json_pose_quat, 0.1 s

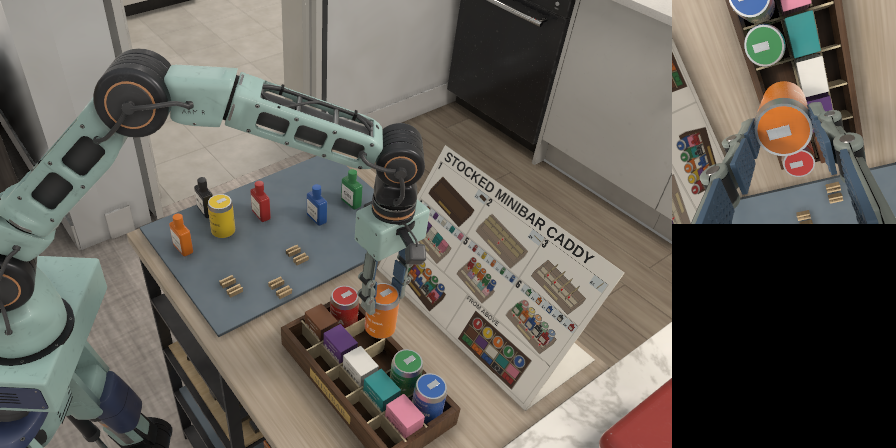R 608 70 1090, -1 0 -100, -79 -61 1, 49. Base. Camera 541 -671 1909, -1 74 -67, 100 4 2
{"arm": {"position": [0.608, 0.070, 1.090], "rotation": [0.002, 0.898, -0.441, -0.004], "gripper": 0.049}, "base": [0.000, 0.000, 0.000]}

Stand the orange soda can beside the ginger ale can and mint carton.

{"arm": {"position": [0.618, 0.064, 1.081], "rotation": [0.000, 0.898, -0.441, 0.001], "gripper": 0.039}}
